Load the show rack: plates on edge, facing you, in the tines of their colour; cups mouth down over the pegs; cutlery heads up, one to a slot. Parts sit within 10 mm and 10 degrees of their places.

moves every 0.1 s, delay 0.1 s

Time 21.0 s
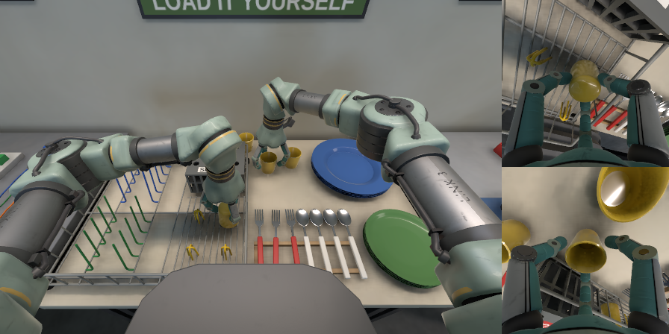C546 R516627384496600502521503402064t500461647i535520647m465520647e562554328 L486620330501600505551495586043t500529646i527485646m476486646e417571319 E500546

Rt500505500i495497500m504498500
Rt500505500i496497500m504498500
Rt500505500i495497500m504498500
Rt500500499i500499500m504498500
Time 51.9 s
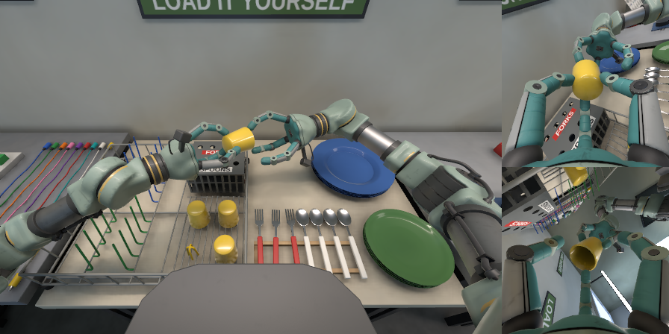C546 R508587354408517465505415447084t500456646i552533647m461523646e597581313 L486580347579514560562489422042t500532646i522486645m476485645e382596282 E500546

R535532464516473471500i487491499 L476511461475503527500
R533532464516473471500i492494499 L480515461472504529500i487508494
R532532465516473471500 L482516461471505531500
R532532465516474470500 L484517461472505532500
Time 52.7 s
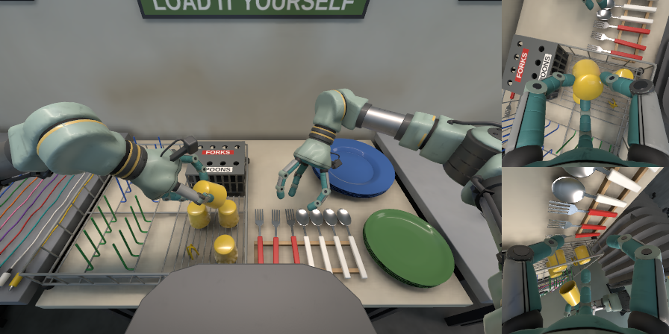C546 R531611331469577445497441419073t500456646i539522646m462523646e601561316 L473592323547584526565486426041t500533646i522487645m476486645e378563293 E500546

R522538471512481478500 L486524458480499536500
R514525482508488486500 L487531460481499533500
L490529467485499525500
R502502497501498498500 L494520479491499515500i486507494
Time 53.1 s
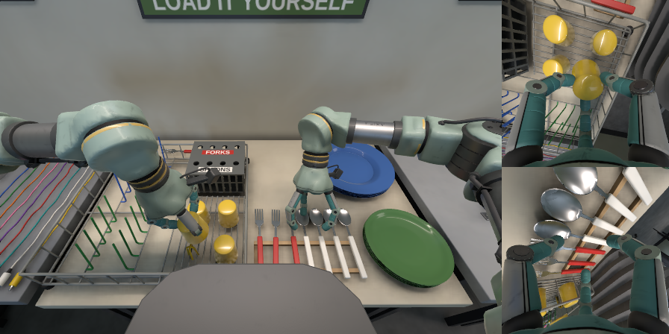C546 R538622324497587451501451413073t500456646i538522646m462523646e600558317 L468600310515599507569495428041t500533646i522487645m476486645e390553307 E500546

hold
hold
L500499498499500501500
hold
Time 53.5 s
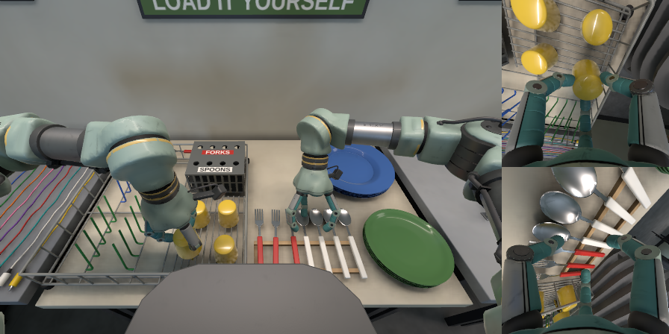C546 R539623323499588452502452412073t500456646i538522646m462523646e599557317 L466605305502600499570498429041t500533646i522487645m476486645e396553311 E500546

R500499499
hold
Lm515509493
hold
L500501500
L499509502499500499500
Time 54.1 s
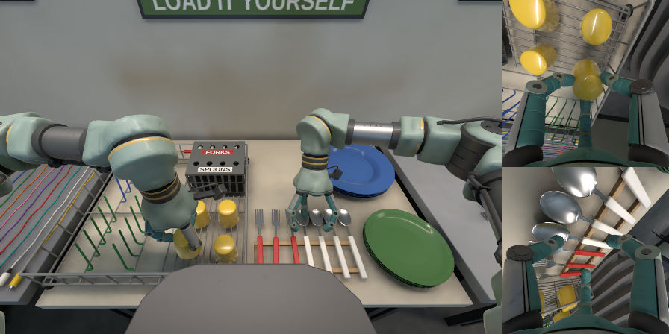C546 R539623323499588452502452412073t500456646i538522646m462523646e599557317 L466605305501600499570498429041t500533646i522487645m476486645e396553311 E500546

L497520503498500499500
L497528503t500489497i486506493
L498531501
L499527500
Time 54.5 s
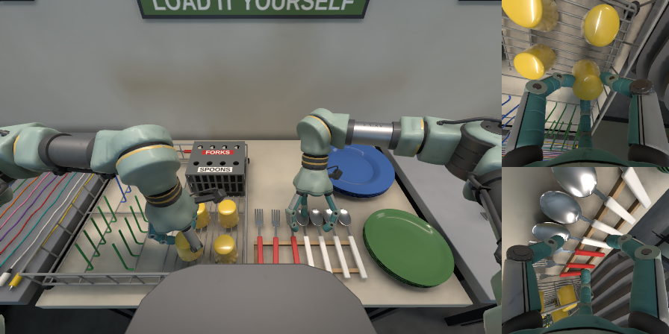C546 R539623323499588452502452412073t500456646i538522646m462523646e599557317 L466611306502600497570496429041t500533647i522487645m476486645e395556310 E500546

L500519499
L500510499
hold
hold
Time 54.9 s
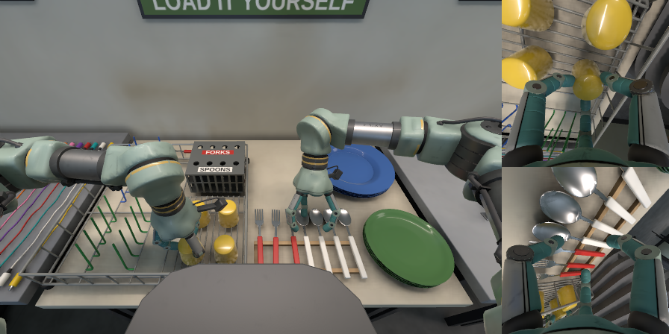C546 R539623323499588452502452412073t500456646i538522646m462523646e599557317 L465618306502600497570496429041t500533647i521487644m476486645e394561309 E500546

Li486506494m516508493
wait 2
Lt500495499i493503498m508504497
Lt500501500i499500500m500501500
Lt500502500i501499500m499499500
Lt500503500i502499500m498499500
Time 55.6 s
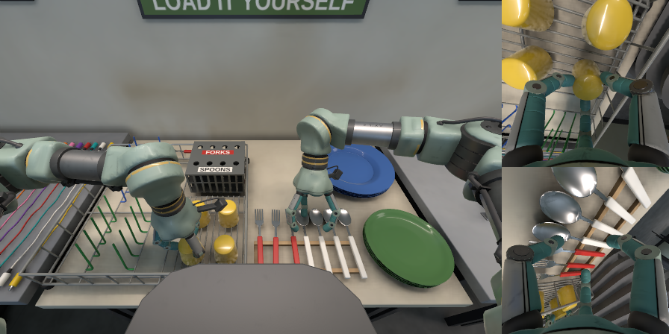C546 R539623323499588452501452412073t500456646i538522646m462523646e599557317 L465619306502600497570496429043t500534647i522487645m475486646e394561309 E500546

Lt500503500i503498500m497498500
Lt500507500i509495500m492495500
Li511494501m491495501
Li510495502m492496501
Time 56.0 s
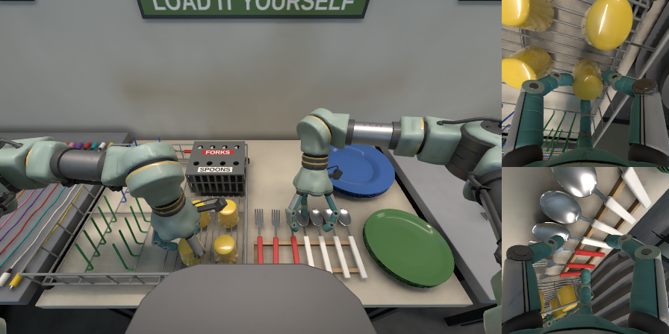C546 R539623323499588452502452412073t500456646i538522646m462523646e599557317 L465619306502600497570496429053t500539647i526484645m471483646e394561309 E500546

Li506497501
hold
Li502499500m499499500
hold
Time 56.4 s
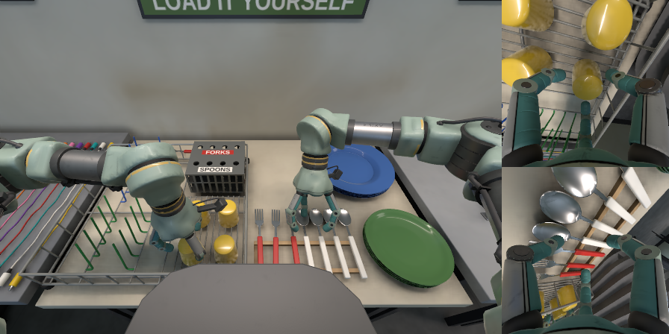C546 R539623323499588452502452412073t500456646i538522646m462523646e599557317 L465619306502600497570496429068t500542647i536479646m463479647e394561309 E500546

L500487500500498500500
L498465503499496500500
L494451511497487499500
L487452523495476498500
L482463533492465498500
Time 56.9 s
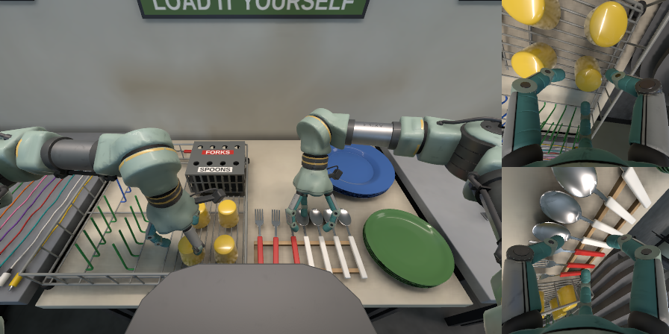C546 R539623323499588452502452412073t500456646i538522646m462523646e599557317 L465611308503600496573495432069t500542647i537479646m463479647e394556309 E500546

L479472539491459497500
L478477540490457497500
L479479539490457497500
L479481538490457497500
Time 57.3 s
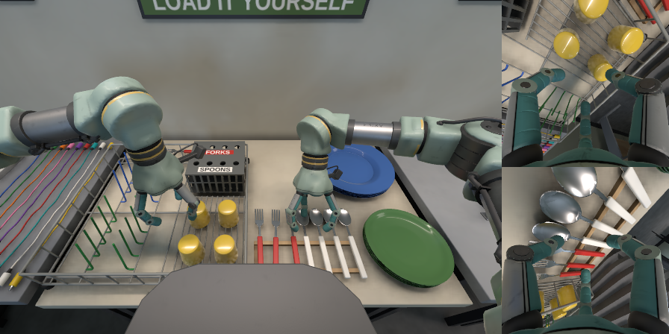C546 R539623323499588452502452412073t500456646i538522646m462523646e600557317 L459600319509599489594488468069t500542647i537479646m463479647e388552304 E500546

L480482537491456498500
L480483536491456498500
L480484535491456498500e497504498
L480484535491457497500
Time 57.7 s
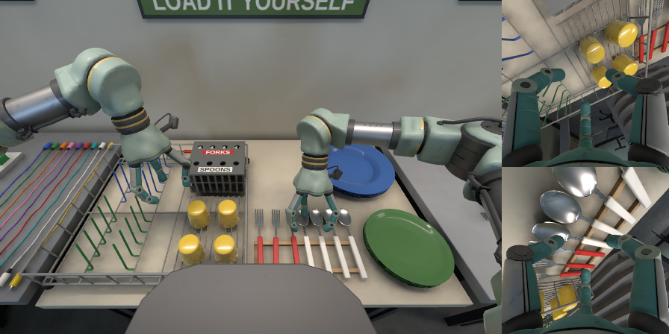C546 R539623323499588452501452412073t500456646i538522646m462523646e600557317 L452595331519597485597484518069t500542647i537479646m463479647e385552302 E500546

L481485534490457497500
L481485534490457497500
L482485534490457498500
L482485534491456498500
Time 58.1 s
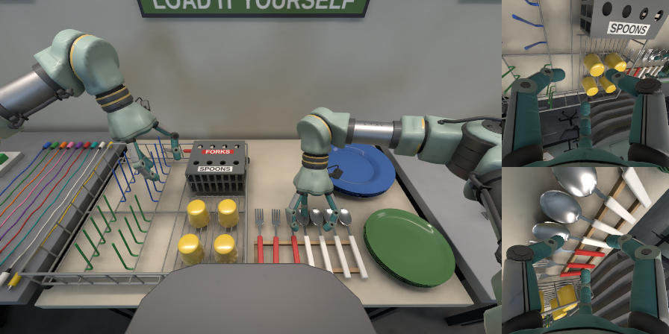C546 R539622323499588452502452412073t500456646i538522646m462523646e600557317 L446589343529594485576486563069t500542647i537479646m463479647e384552301 E500546

L482484534491456498500
L481484534491456497500
L480484534490457497500
L480484535490457497500
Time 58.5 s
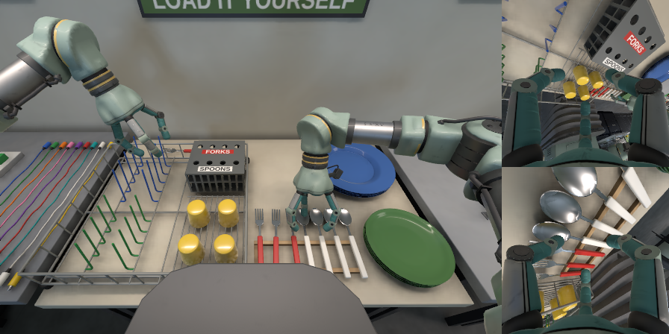C546 R539622323499588452502452412073t500456646i538522646m462523646e600557317 L440585355538592492537493593069t500542647i537479646m463479647e385552301 E500546

L480484536490457498500
L481484536491456498500
L482484535491456498500
L485487527492463498500
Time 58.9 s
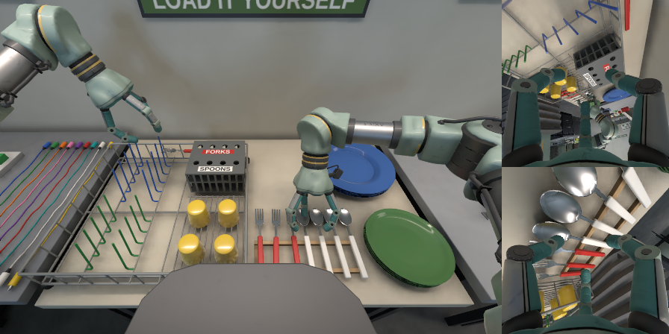C546 R539622323499588452501452412073t500456646i538522646m462523646e600557317 L434580367543590501489504599069t500542647i537479646m463479647e387550303 E500546

L491491517
L497495507498489499500
hold
hold
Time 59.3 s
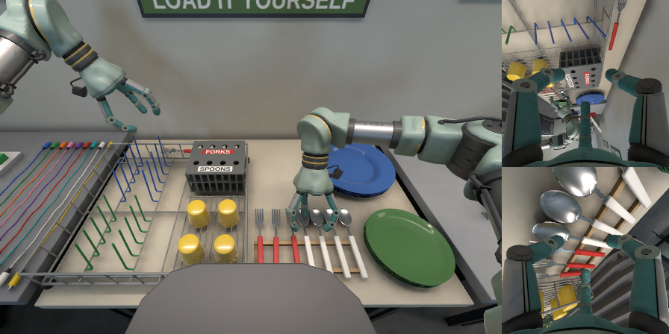C546 R539622323499588452501452412073t500456646i538522646m462523646e600557317 L430577374543590508459511590069t500542647i537479646m463479647e389549305 E500546

hold
hold
Rt500506501i496498501m503498501
Rt500505502i497498502m503498502
Rt500511499i496498501
